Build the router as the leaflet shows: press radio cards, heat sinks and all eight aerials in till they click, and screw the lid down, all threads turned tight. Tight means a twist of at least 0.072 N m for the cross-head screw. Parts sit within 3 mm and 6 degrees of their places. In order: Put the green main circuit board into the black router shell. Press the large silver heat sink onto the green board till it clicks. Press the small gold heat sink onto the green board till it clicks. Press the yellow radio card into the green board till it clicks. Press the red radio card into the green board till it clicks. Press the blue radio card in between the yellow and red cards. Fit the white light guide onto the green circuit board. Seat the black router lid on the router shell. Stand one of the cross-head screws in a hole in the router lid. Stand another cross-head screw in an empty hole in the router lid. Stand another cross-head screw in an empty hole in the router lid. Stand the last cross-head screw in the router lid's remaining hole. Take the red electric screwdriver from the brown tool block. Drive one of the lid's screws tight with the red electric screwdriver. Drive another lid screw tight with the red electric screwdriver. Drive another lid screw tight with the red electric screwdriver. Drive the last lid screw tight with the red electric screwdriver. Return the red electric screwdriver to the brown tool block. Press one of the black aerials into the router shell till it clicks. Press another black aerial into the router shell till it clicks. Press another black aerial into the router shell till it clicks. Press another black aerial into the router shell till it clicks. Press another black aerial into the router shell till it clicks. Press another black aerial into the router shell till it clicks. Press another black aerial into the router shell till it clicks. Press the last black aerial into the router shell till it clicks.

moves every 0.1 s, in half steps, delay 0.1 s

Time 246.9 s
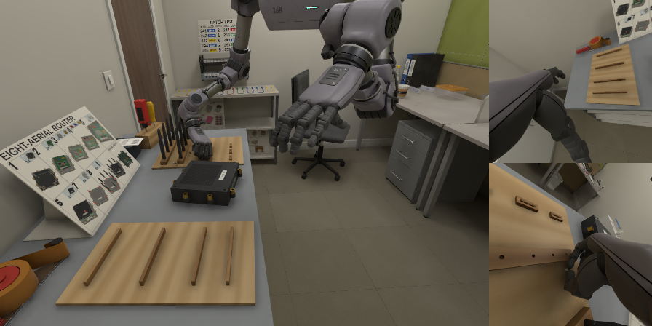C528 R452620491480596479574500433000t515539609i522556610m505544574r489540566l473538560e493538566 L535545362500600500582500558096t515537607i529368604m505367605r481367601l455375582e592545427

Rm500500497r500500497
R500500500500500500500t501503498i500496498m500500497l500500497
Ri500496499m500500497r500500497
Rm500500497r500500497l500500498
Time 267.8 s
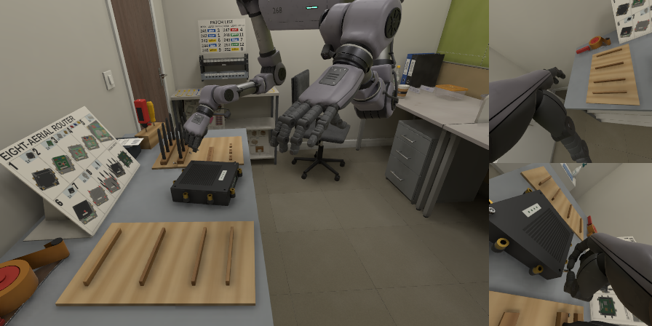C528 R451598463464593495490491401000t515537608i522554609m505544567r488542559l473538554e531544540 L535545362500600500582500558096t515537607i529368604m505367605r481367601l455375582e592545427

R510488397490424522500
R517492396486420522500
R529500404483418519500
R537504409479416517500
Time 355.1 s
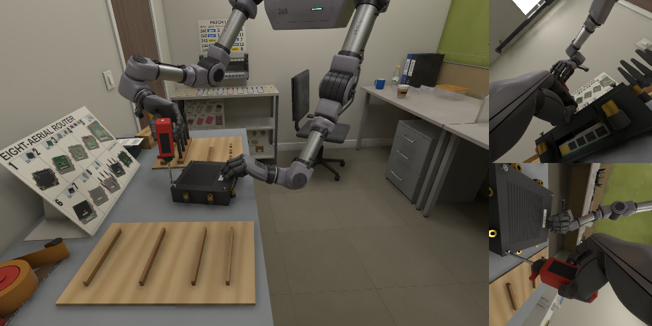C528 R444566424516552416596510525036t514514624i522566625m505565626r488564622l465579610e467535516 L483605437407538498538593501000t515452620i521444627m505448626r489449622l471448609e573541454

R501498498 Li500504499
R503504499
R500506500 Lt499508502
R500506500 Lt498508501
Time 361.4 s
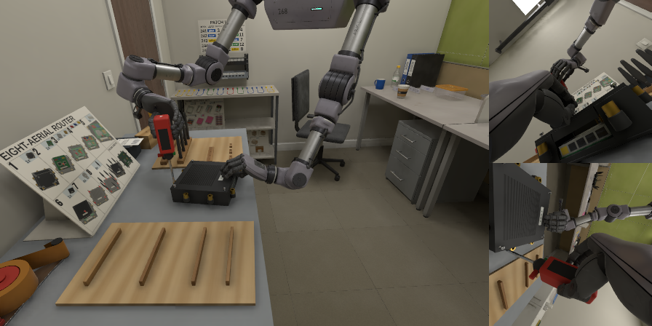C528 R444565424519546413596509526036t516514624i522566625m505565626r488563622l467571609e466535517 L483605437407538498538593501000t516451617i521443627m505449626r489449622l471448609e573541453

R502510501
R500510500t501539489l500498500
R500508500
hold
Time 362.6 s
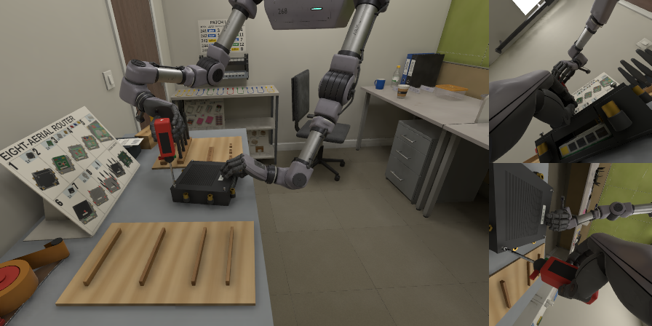C528 R444567424518545413597509524036t514514624i522565625m505564625r488563622l468564609e467535517 L483605437407538498538593501000t516451617i521443627m505449626r489449622l471448609e573541453

hold
Rt504540488i498480493m500489496r500495498l500497499
hold
R502516505502502501500
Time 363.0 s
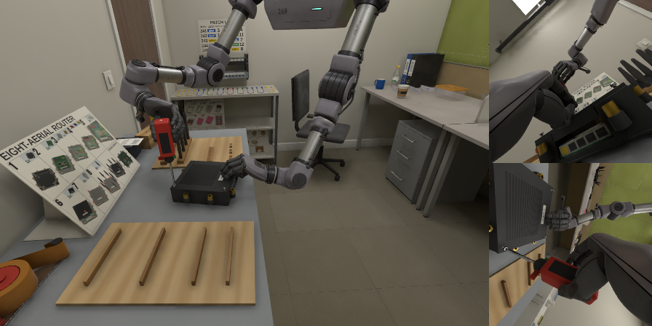C528 R444567424518546413597509524036t514514624i522565625m505564625r488563622l469561609e467535517 L483605437407538498538593501000t516450617i521443627m505449626r489449622l471448609e573541453

hold
Rl499500500
hold
hold
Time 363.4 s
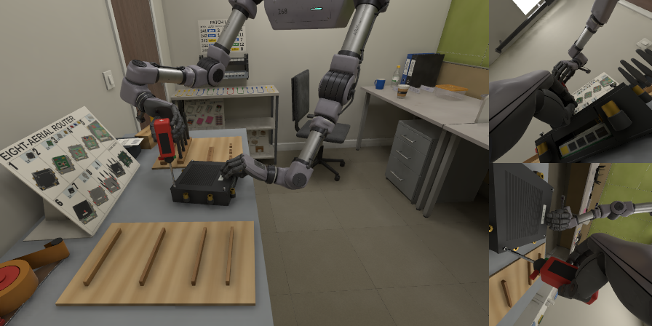C528 R444567424517545413597509523036t514514625i522565625m505564625r488563622l469562609e467535517 L483605437407538498538593501000t516450617i521443627m505449626r489449622l471448609e573541453

hold
hold
hold
R502514505502502501500
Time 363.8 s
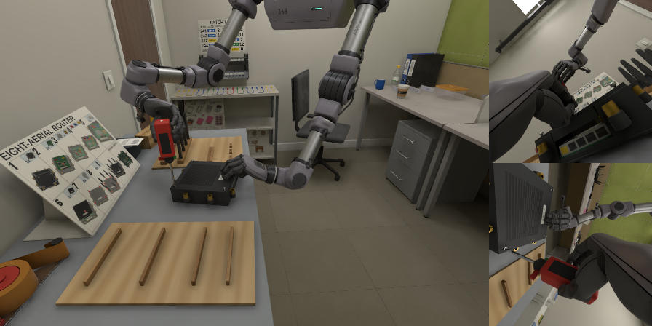C528 R444567424517545413597509523036t514514625i522565625m505564625r488563622l469562609e467535517 L483605437407538498538593501000t516450616i521443627m505449626r489449622l471448609e573541453

hold
hold
hold
hold
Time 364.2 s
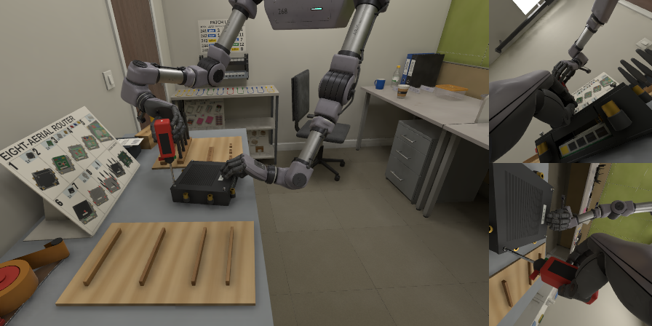C528 R444568424517545412597509523036t514514625i522565625m505564625r488563622l469562609e467535518 L483605437407538498538593501000t516450616i521443627m505449626r489449622l471448609e573541453

R501512503503502502500
hold
hold
hold
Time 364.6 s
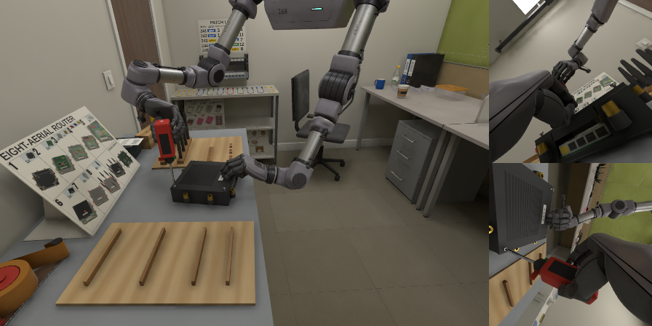C528 R444568424516546413597509522036t514514625i522565625m505564625r488563622l469562609e467535518 L483605437407538498538593501000t516450616i521443627m505449626r489449622l471448609e573541453

hold
hold
R500510504502502501500
hold
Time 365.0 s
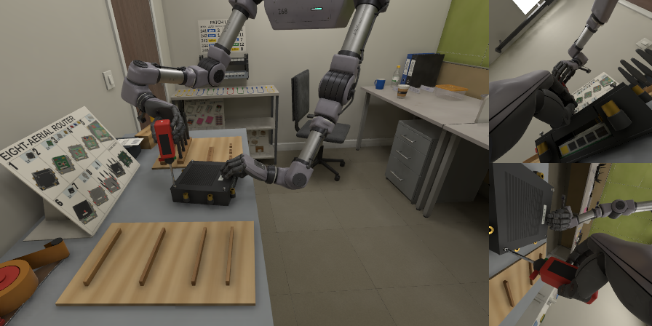C528 R444568424515546413597509522036t514514625i522565625m505564625r488563622l469562609e467536518 L483605437407538498538593501000t516450616i521443627m505449626r489449622l471448609e573541453

hold
R502500501500500500500 Le509506512
hold
R500500500m500490496r500496499
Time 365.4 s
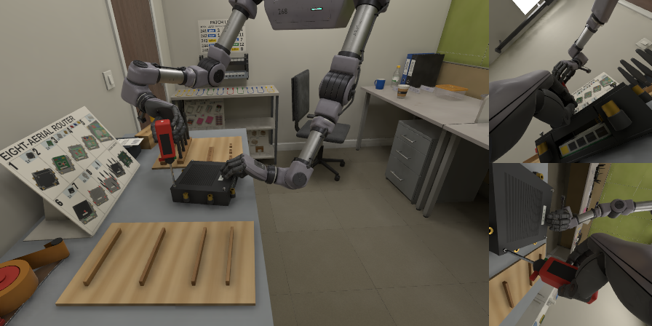C528 R444568424517546413597508523036t514513625i522564625m505564625r488563621l469562609e467535518 L483605437407538498538593501000t516450616i521443627m505449626r489449622l471448609e574542455

hold
hold
R499500502499500502500
R497500501499490502500
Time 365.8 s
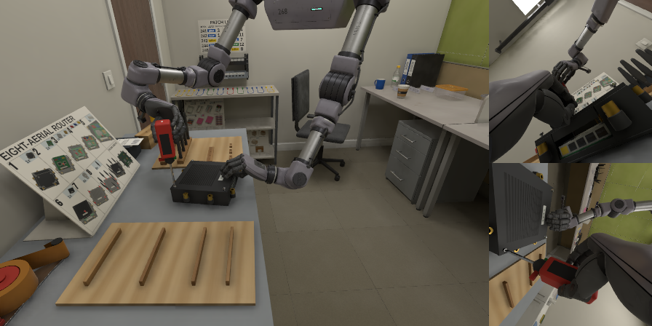C528 R444568424516546413597508523036t514513625i522565625m505564625r488563622l469562609e467535518 L483605437407538498538593501000t516450617i521443627m505449626r489449622l471448609e574542455

R496500500500480500500 L506500506
R494500499500480500500
R496498500500482500500 L506504506
R500494500500488500500
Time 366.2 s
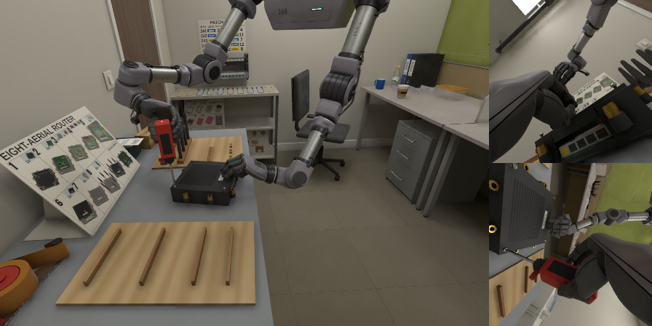C528 R444568424529546416593508537036t515514625i522565625m505564625r488563622l469562609e463530510 L483605437407537498537593501000t516451617i521443627m505450625r489449622l471448609e574542455

R500488500 Le490490481
R503484502
R508480498
R530482491499502502500t502540488
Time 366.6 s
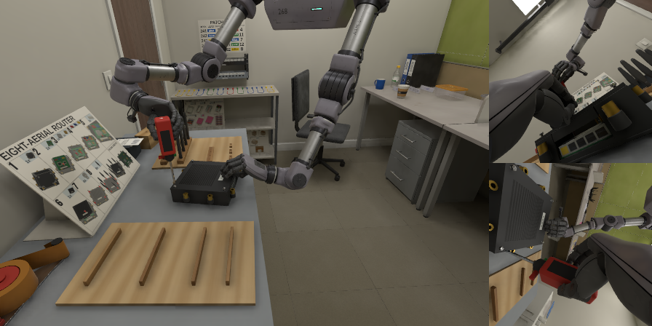C528 R445564424531546417592508539036t515514625i522565625m505564625r488563622l469562609e463530510 L483605437407538498538593501000t516450616i521443627m505450625r489449622l471448609e573541452

R553484486499506502500
R582486484500510500500
R599488482500512500500
R612494487498512499500
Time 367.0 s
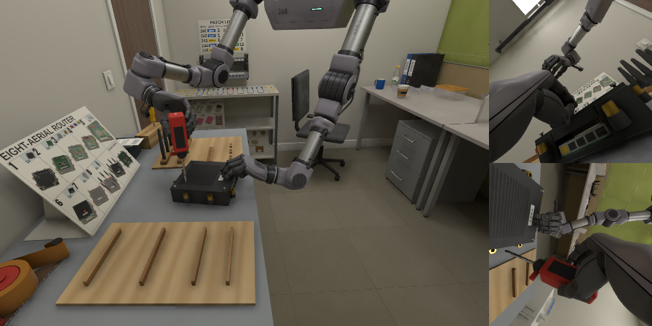C528 R461561420524547415594509532036t515514625i522565625m505564625r488563622l469562609e477539514 L483605437407538498538593501000t516450616i521443627m505449626r489449622l471448609e573541452

R611498493498508499500
R596502496500506500500
R575504493
R544508495498502499500
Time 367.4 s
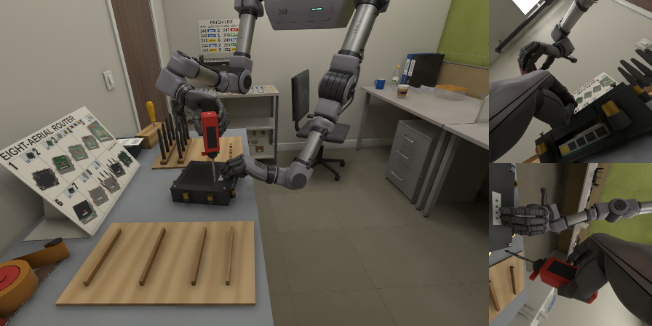C528 R482562419520547414596509527036t515514625i522565625m505564625r488563622l469562609e498545514 L483605437407538498538593501000t516450616i521442627m505449626r489449622l471448609e573541452

R518510496
R506508501t501540488
hold
hold
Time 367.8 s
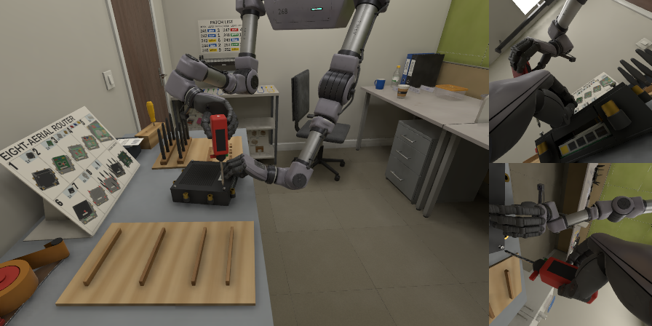C528 R485563418520546413596509526036t514514625i522565625m505564625r488563622l469562609e501546514 L483605437407538498538593501000t516449616i521442627m505449626r489449622l471448609e573541452

hold
R501506498502502497500
R501512498503504495500
R500512500502504497500
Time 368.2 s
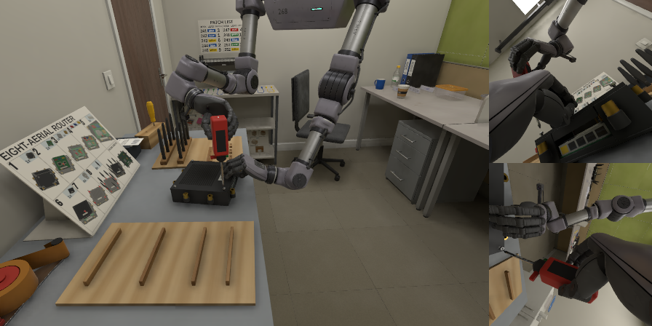C528 R485565418519546414597507525036t514514625i522565625m505564625r488564622l469562609e501546514 L483605437407538498538593501000t516449616i521442627m505449626r489449622l471448609e573541452

R499510502
R500510500
R500508500
hold
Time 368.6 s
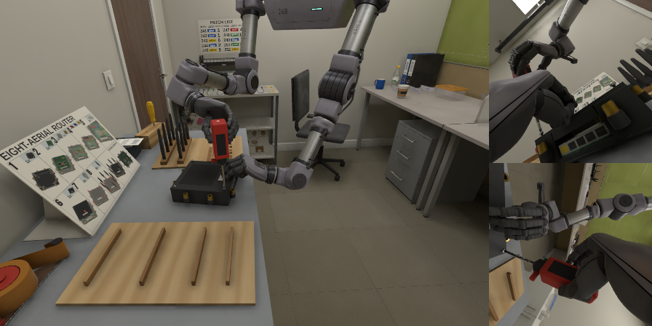C528 R485567418519546413597506524036t513514625i522565625m505565625r488564622l469562609e501546515 L483605437408538498538593501000t516449616i521442627m505449626r489449622l471448609e573541452

R499504502
hold
hold
R499508502
R499512502 Lt497513504
